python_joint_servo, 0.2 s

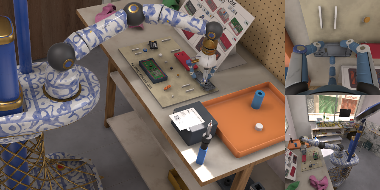R joints 163 -68 106 60 63 88 -109, 641 -125 36, 0 0 -100, 36 93 0, 52, tips 0 -33 146, 29 14 145, -32 18 147. Torso joints 546. Base. Camera -265 -1440 1351, 32 66 -68, 93 -35 10
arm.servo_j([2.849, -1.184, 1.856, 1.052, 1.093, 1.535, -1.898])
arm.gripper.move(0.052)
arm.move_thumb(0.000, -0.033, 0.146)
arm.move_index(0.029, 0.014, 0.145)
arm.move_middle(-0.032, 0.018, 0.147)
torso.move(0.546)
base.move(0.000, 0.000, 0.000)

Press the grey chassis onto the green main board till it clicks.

arm.servo_j([2.851, -1.184, 1.856, 1.048, 1.093, 1.539, -1.897])
arm.gripper.move(0.037)
arm.move_thumb(0.000, -0.030, 0.145)
arm.move_index(0.024, 0.014, 0.144)
arm.move_middle(-0.023, 0.013, 0.145)
